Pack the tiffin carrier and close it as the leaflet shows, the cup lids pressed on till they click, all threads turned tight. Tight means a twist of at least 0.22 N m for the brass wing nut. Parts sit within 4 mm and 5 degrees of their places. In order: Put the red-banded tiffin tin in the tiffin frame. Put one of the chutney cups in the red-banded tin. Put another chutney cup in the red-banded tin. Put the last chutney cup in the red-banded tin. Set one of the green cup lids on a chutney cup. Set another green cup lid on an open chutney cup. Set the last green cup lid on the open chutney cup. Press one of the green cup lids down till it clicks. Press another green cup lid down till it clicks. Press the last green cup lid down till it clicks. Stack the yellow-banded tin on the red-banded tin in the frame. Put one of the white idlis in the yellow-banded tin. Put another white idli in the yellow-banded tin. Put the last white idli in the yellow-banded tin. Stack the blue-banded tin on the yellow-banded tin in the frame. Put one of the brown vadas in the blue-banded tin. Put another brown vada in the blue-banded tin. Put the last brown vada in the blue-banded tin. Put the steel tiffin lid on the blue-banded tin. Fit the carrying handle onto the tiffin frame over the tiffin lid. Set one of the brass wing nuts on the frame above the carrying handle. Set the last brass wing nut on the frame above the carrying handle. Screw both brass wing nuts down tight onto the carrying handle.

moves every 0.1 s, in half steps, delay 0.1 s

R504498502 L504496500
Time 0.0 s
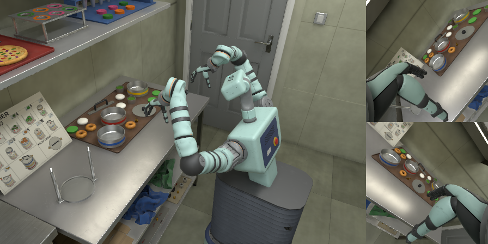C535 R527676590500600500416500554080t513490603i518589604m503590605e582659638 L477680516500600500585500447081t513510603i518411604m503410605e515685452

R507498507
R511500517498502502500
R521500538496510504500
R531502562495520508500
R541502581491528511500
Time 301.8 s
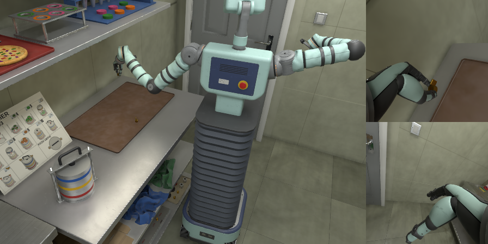C535 R697678679481594528583500556080t513490603i518589604m503590605e703622580 L400718687500600500574500432004t513473604i513449605m505462553e465705627

B461479563
B465481556
B472485546
B482490531
B492496514
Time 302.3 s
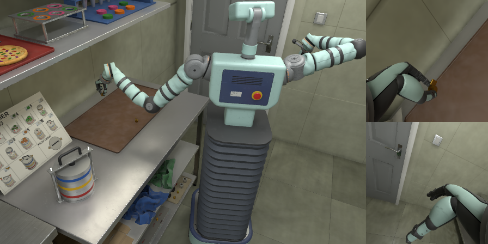C535 R682678681475594524568500573080t513490603i518589604m503590605e709622589 L390717623500600500587500450004t513473604i513449605m505462553e467705580

B495501509
B490506520
B482510536
B474513549
B468514559
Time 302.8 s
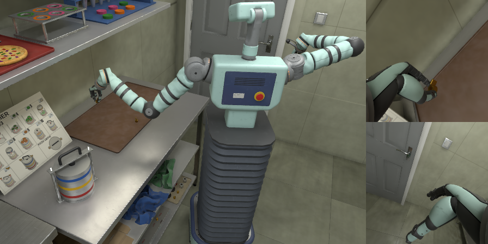C535 R671680687473594520562501579080t513490603i518589604m503590605e706622594 L386717603500600499591500458004t513473604i513449605m505462553e465705564

B465515564
B465516565
B468515561
B474512552
B480509540
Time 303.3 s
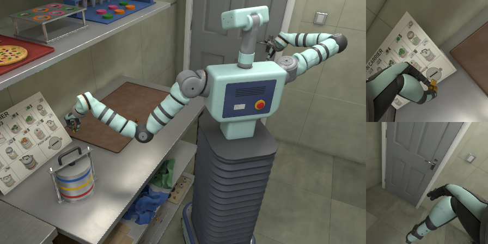C535 R633677683469594515541500591080t513490603i518589604m503590605e689622605 L376717534500600500598500481004t513473604i513449605m505462553e463705519

B488506524
B496503509
hold
hold
hold
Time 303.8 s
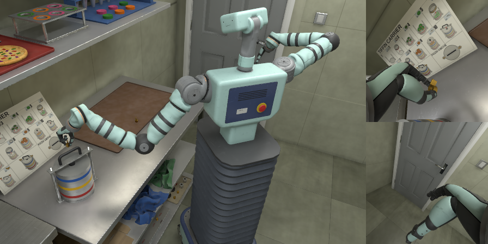C535 R621678682468594512534500594080t513490603i518589604m503590605e683622608 L377717512500600500599500489004t513473604i513449605m505462553e464705503

hold
hold
hold
hold
hold
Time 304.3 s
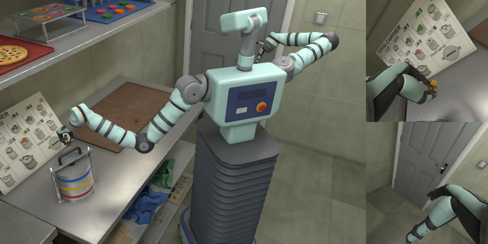C535 R621678682468594512534500594080t513490603i518589604m503590605e683622608 L376717513500600500599500489004t513473604i513449605m505462553e464705504

L502484502
L504470500
L509450493
L521434486
L540434477500498500500
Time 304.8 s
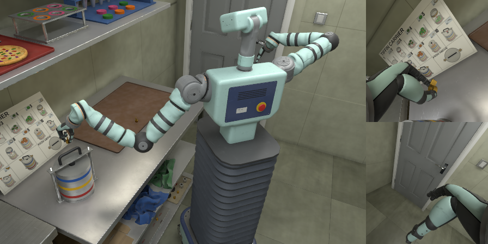C535 R621678683468594512534500594080t513490603i518589604m503590605e683622608 L377711513500600500599500489004t513473604i513449605m505462553e463704503

L560440467500496500500
L577454458500496498500
L588468451500494498500
L584490449500492498500e546524478
L568508452500494498500e549526482
